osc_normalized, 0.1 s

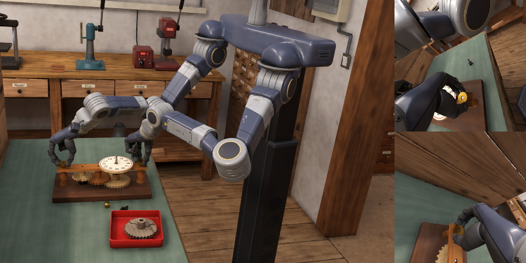R 655 -107 119, 0 0 -100, 80 -59 0, 20, tips 16 29 124, 23 63 125, 6 65 125, -10 43 56, -22 42 51. L 403 -49 119, 0 0 -100, -26 97 0, 21, tips 16 -29 124, 24 -65 126, 6 -64 125, -10 -41 61, -21 -40 55. Base. Camera 870 1187 777, -44 -81 -38, -89 45 9

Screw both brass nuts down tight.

[0.000, 0.000, 0.000, 0.000, 0.000, 0.000, 0.89, 0.000, 0.000, 0.000, 0.000, 0.000, 0.000, 0.000, 0.000, 0.000, 0.000, 0.000, 0.000, 0.000, 0.000, 0.000, 0.000, 0.005, -0.004, -0.009, 0.010, -0.104, 0.87, 0.000, 0.000, 0.000, 0.000, 0.000, 0.000, 0.000, 0.000, 0.000, 0.000, 0.000, 0.000, 0.000, 0.000, 0.000, 0.000, 0.000, 0.000]
